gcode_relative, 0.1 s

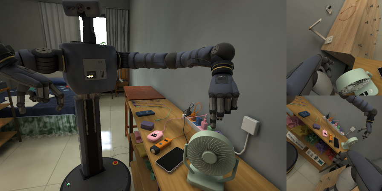R 402 -270 274, 0 0 -100, 29 96 0, 80, tips 15 -1 124, 24 94 125, 6 94 125, -10 40 66, -22 39 59. L 729 164 258, 9 5 -99, -47 88 0, 67, tips 15 4 125, 19 -100 126, 5 -56 106, -10 -40 66, -21 -39 59. Base. Camera 922 -268 442, -77 58 -28, 60 80 3

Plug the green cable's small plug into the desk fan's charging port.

T1 G91 G1 X0.0 Y0.0 Z0.0 A0.0 B0.0 C0.0 S80.6
T2 G91 G1 X0.0 Y0.0 Z0.0 A0.0 B0.0 C0.0 S71.2
T2 M100 (middle) 0.5 0.2 -4.2
